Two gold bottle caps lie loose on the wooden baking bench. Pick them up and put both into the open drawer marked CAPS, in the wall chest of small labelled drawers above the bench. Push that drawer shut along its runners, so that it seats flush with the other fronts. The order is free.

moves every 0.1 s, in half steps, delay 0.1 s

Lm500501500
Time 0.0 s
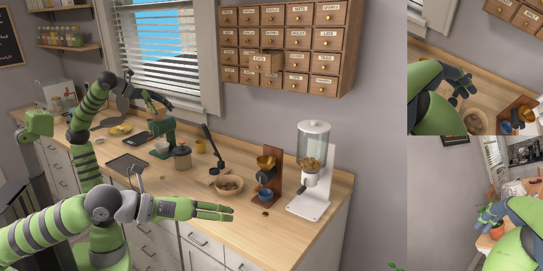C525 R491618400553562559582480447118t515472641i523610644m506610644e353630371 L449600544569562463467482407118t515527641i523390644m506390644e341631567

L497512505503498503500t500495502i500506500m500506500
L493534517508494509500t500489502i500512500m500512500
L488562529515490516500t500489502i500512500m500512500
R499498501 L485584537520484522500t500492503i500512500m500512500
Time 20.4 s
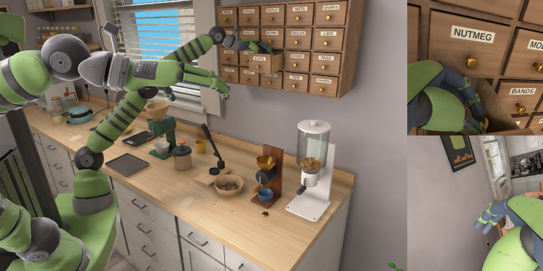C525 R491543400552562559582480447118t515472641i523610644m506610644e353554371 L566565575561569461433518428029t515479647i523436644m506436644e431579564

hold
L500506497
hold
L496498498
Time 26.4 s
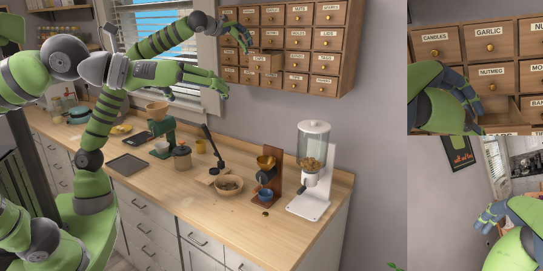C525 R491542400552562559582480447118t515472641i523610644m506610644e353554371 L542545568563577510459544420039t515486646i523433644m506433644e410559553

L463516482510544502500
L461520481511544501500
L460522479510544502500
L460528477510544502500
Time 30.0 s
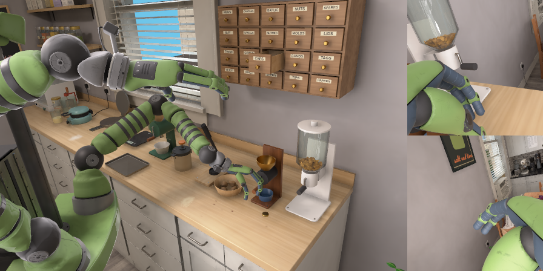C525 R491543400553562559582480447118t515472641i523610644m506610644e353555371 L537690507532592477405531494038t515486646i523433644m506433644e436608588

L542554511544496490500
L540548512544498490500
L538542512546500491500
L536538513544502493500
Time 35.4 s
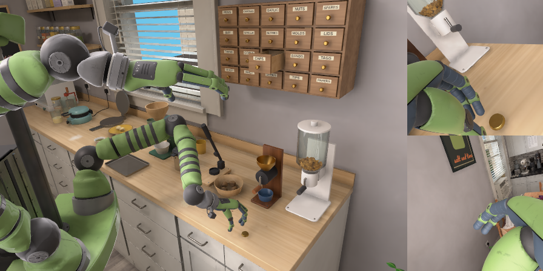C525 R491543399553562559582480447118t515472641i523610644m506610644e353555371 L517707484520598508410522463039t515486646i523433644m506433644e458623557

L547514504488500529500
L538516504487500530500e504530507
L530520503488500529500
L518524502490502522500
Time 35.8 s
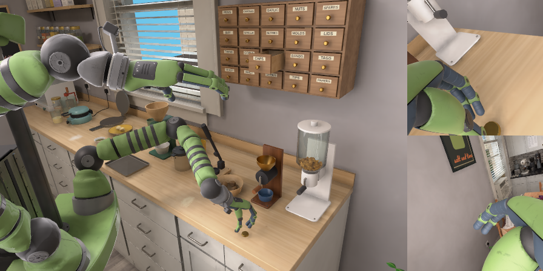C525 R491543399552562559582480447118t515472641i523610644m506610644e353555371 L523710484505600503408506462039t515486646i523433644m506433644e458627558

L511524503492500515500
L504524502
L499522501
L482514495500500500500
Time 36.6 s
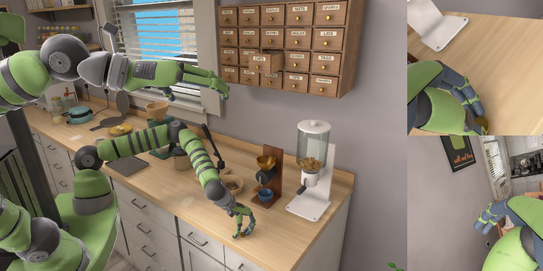C525 R491543399552562559582480447118t515472641i523610644m506610644e353554371 L520716482494600497408493462039t515486646i523433644m506433644e459631558

L446500479
L461500487503500495500
L472502490506500486500
L479506495510500478500
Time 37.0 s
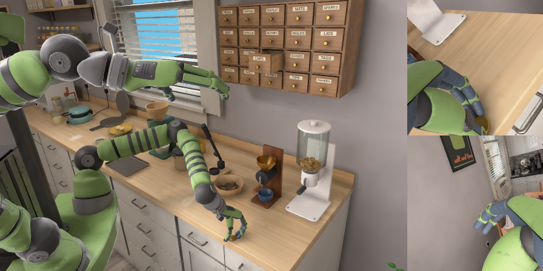C525 R491543399552562559582480447118t515472641i523610644m506610644e353554371 L512716478495600498408494462039t515486646i523433644m506433644e459631558

L481508493512500471500
L481508493513500467500i499500500
L481510493515500463500e511510461
L483510493515500465500
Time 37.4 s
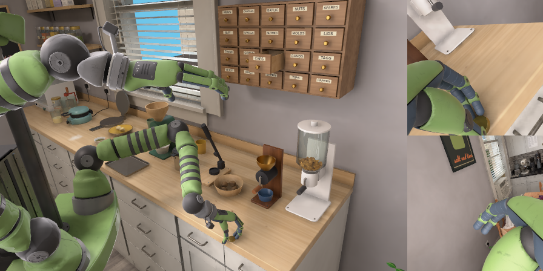C525 R491543399552562559582480447118t515472641i523610644m506610644e353554371 L509718477514599505408515463039t515486646i523432644m506433644e460629553

L486510496513500467500
L490508498512500471500
L492508500510500475500
L494504500508500485500i501500500
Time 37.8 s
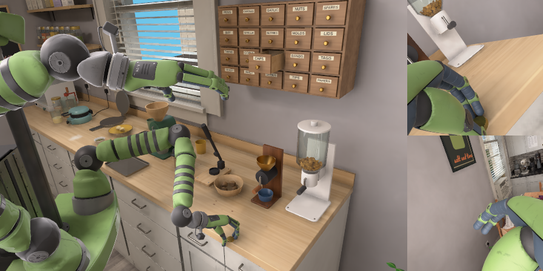C525 R491543399552562559582480447118t515472641i523610644m506610644e353554371 L508719477533593513414536465039t515486646i523433644m506432644e462631547

hold
hold
hold
Lt500495500i500506500m500505500
hold
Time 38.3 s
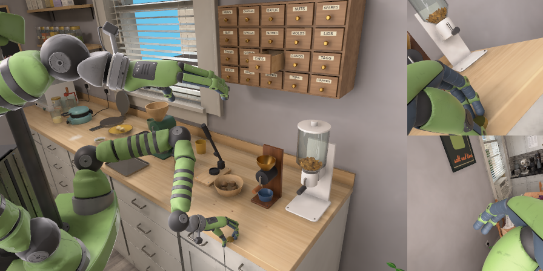C525 R491543399552562559582480447118t515472641i523610644m506610644e353554371 L508720477538591516415541466039t515486646i523433644m506433644e462632543

Lt500495500i500506500m500505500
Lt500495500i499507500m500506500
Lt499499500i499502499m500501499
Lt500497500i499504498m500502498
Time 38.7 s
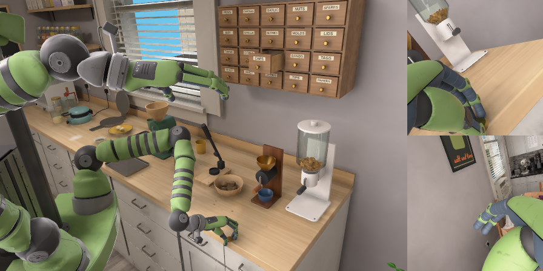C525 R491543399552562559582480447118t515472641i523610644m506610644e353554371 L508719477538591516416541466029t515481647i524437645m506436645e462632543

hold
Lm500502500
Lt500497500m500502500
hold
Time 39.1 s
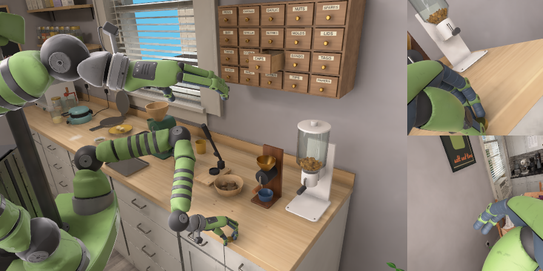C525 R491543399552562559582480447118t515472641i523610644m506610644e353554371 L508719477538591516416541466029t515480647i523437644m506436644e462632543

hold
L499484501
L497462503
L501428507497500494500e490460519
L505404514496498490500e486448526
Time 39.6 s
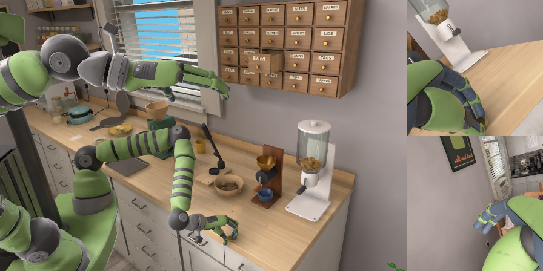C525 R491543399552562559582480447118t515472641i523610644m506610644e353554371 L508717477538591516415541466029t515480647i523437644m506436644e462630544

L512384522495494486500e481438533
L514374528494492484500e476426533
L517370533494490484500e471426537
L516370536495490486500e468426536
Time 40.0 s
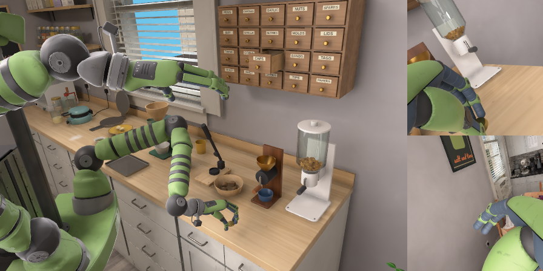C525 R491543399552562559582480447118t515472641i523610644m506610644e353554371 L510698480544589514419546463029t515480647i523437644m506436644e459619549

L519370539495488486500e465430536
L519370539494488487500e463430533
L519372542493486490500e460434533
L519372545495486491500e459436532
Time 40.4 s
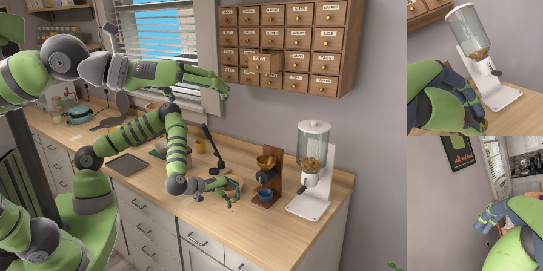C525 R491543399552562559582480447118t515472641i523610644m506610644e353554371 L514675486551585514427551456029t515480647i523437644m506436644e453606556

L519372545495486491500e457440530
L520372546495484491500e457442527
L521374551493484493500e456446526
L523376552492484494500e456448523
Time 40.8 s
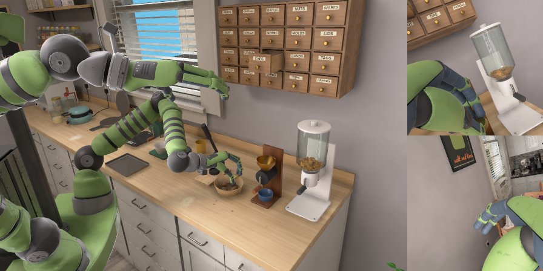C525 R491543399552562559582480447118t515472641i523610644m506610644e353554371 L518653494554583516434553447029t515480647i523437644m506436644e445595561

L522378555492484494500e455452522
L521378556492484494500e458456519
L521378559493484495500e460460515
L522378561493484495500e461464513
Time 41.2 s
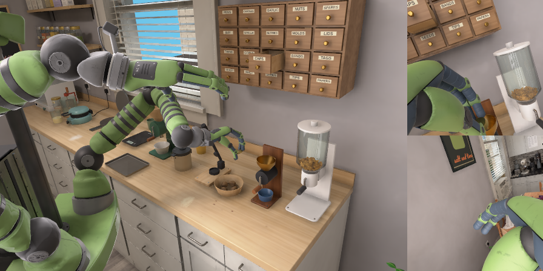C525 R491543399552562559582480447118t515472641i523610644m506610644e353554371 L523631504555582517441552439029t515480647i523437644m506436644e437586566

L522380564492484497500e463466509
L523380565492484497500e468470507
L523382568492484497500e470472505
L523384571493486495500e474476501
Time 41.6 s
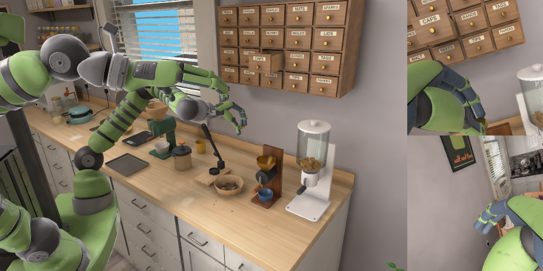C525 R491543399552562559582480447118t515472641i523610644m506610644e353555371 L527610515554582518448550430029t515480647i523437644m506436644e430580568

L523388573492486494500e477480502
L523388576490486495500e480482499
L523390579490488495500e486484496
L522390582493490495500e489486494
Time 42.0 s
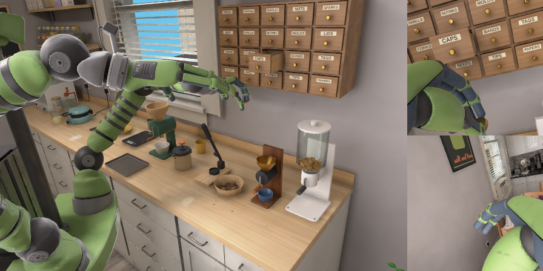C525 R491543399553562559582480447118t515472641i523610644m506610644e353554371 L531592526555582519455548424029t515480647i523437644m506436644e426576568

L522394585493490495500
L524396586492492494500
L522398588491494492500
L522400590492494491500
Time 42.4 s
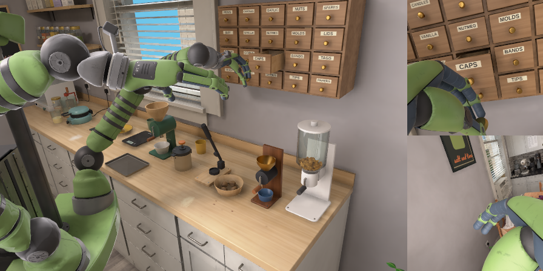C525 R491543399553562559582480447118t515472641i523610644m506610644e353554371 L536571542555582518462544419029t515480647i523437644m506436644e424574566

L520404595493496490500
L522408596493498490500
L521420599494498487500
L522434596492498483500
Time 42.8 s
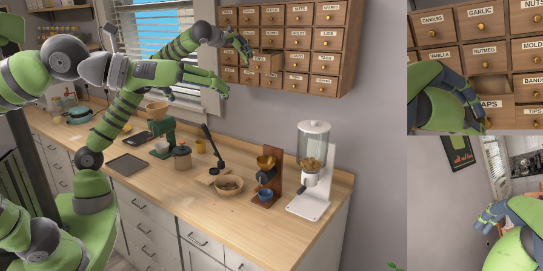C525 R491543399553562559582480447118t515472641i523610644m506610644e353554371 L541553559558580515466541415029t515480647i523437644m506436644e425572563

L522458590491494475500
L524476581490492471500
L530492572485494471500
L539500562480502472500e511528533
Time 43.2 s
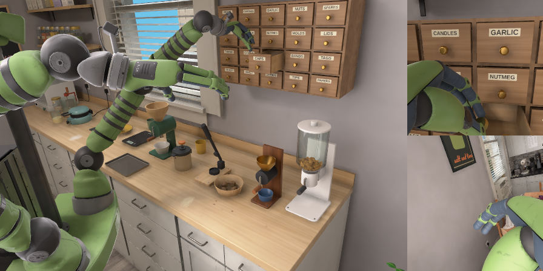C525 R491543400552562559582480447118t515472641i523610644m506610644e353554371 L546544575567573512473540412029t515480647i523437644m506436644e426573563

L545516541478518482500
L546530518478530490500
L541542498482538500500
L537548488484540503500
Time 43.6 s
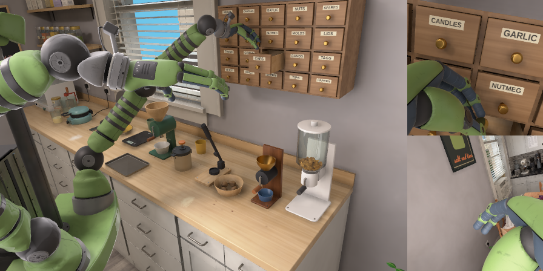C525 R491543400552562559582480447118t515472641i523610644m506610644e353555371 L553545582576565501473533410029t515480647i523437644m506436644e428578569

L533552483487538506500
L531550483490536507500
L526546484493532507500
L522542486493528507500
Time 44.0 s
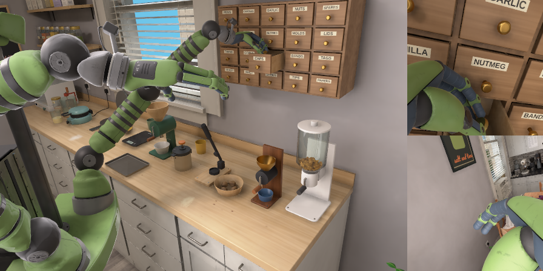C525 R491542400552562559582480447118t515472641i523610644m506610644e353555371 L560554579572566477452524416029t515480647i523437644m506436644e432584572

L519536488494524505500
L520538490494522508500
L516530491495520507500
L511524488496518504500
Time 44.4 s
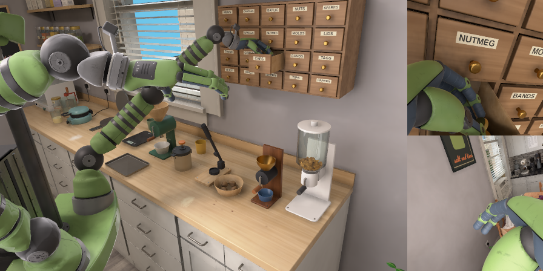C525 R491543400552562559582480447118t515472641i523610644m506610644e353554371 L565563576563568462436518425029t515480647i523437644m506437644e436588570

L505514493
hold
hold
hold
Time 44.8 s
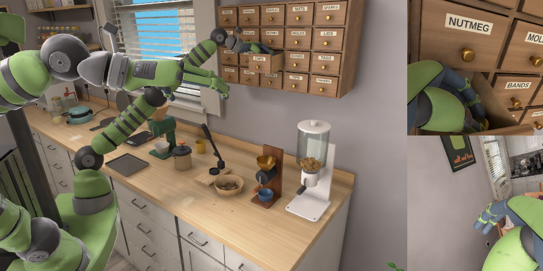C525 R491542400553562559582480447118t515472641i523610644m506610644e353555371 L567566574558568456430515430029t515480647i523437644m506437644e439589566

hold
hold
L493496498
hold
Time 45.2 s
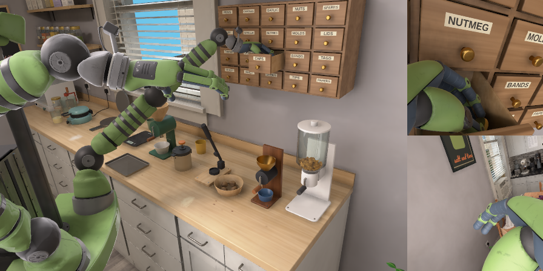C525 R491543400552562559582480447118t515472641i523610644m506610644e353555371 L567566574558568456430515430029t515480647i523437644m506436644e439589566

hold
L496498498
hold
hold
Lt500499500i500502500
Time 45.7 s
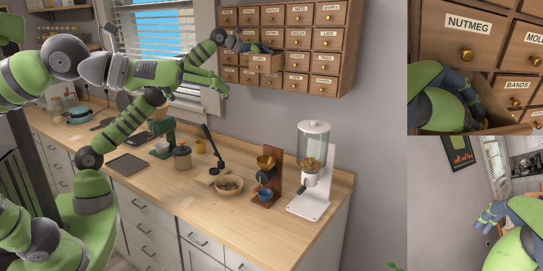C525 R491542400552562559582480447118t515472641i523610644m506610644e353555371 L567566573558568456430515430029t515480647i523437644m506436644e439590567

Lt500501500i500501500m500501500
Li500499500m500499500
Lt500502500i500498500m500498500
Lt500503500i500498500m500497500
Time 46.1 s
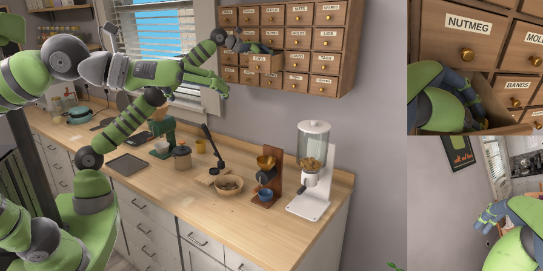C525 R491542400552562559582480447118t515472641i523610644m506610644e353555371 L567566574558568456430515430030t515480647i524436644m506435644e439590567

Lt500505500i500497500m500497500
Lt500506500m500497500
Lt500507499m500499499
Lt500508499
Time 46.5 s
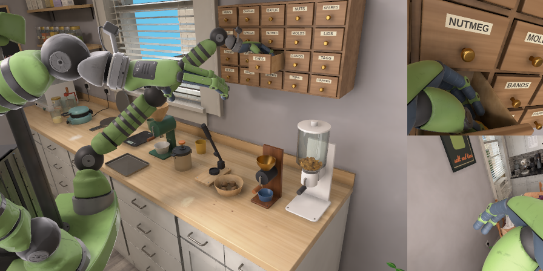C525 R491542400552562559582480447118t515472641i523610644m506610644e353555371 L567566574559568456430515430034t515481647i524433644m506432644e439589567

hold
Lt499509499
Lm500500501
L492492497500498500500t499510498
L484482501501492499500t499510498
L479472503504486496500t499511498
L474462507506480495500
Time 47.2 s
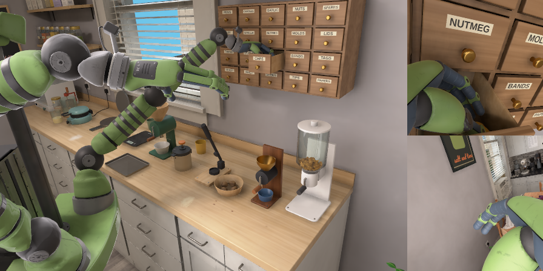C525 R491543400552562559582480447118t515472641i523610644m506610644e353555371 L567566574559568457431515429036t515483647i524432644m506432644e438589568

L471460507505478493500t500510498
L471458507505478493500
L471458507505478493500
L468450510507476493500
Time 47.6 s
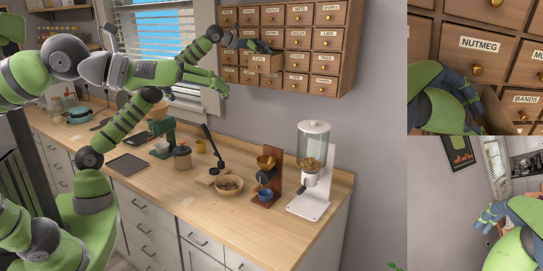C525 R491542400552562559582480447118t515472641i523610644m506610644e353555371 L563560576567567468442520421037t515486646i524432644m506435644e433587573

L465448512507474493500m501495500
L468454510509472495500
L467454508509470495500
L463454509512468495500t500506498
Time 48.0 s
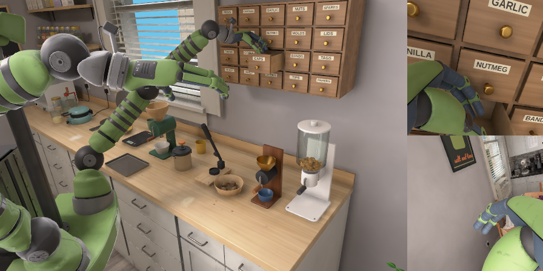C525 R491542400552562559582480447118t515472641i523610644m506610644e353555371 L559552580573565481456525414041t515487646i524432644m507432644e429582572

L457456503517466498500t500502499m500501500
L449464492522466504500t500498500
L447474467525474513500t500497500
L448490439524488524500
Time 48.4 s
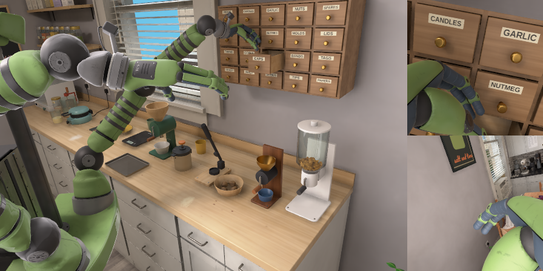C525 R491542400553562559582480447118t515472641i523610644m506610644e353554371 L552545581576565503474534410041t515488646i524432644m507432644e427577568

L455506422527498527500
L461520417533498524500e491488490
L464534427539496516500
L469544442543496512500
